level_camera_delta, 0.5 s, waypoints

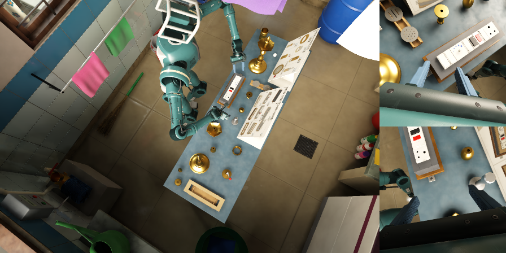R 140 1564 611, 30 85 42, 81 0 -58, 110. L 282 1563 955, 14 84 -52, -97 1 -25, 56. Base. Camera 2437, -6 95 31, 100 6 0

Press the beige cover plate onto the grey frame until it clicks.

R500500500500500500500 L500500500500500500500 B473429501
